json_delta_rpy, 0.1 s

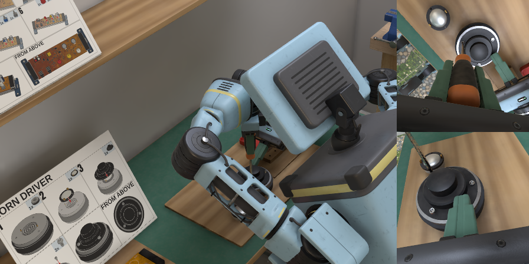R 489 -89 68, 0 85 -53, 100 1 1, 0. L 443 -11 202, -1 0 -100, 66 -75 -1, 29. Base. Camera -457 1145 1360, 55 -58 -60, -76 -64 -7

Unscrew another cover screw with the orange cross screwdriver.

{"left": {"position": {"x": 0.0, "y": 0.1, "z": 0.0}, "rotation": {"roll": -0.4, "pitch": 0.1, "yaw": 2.5}, "grip": 0.00}}
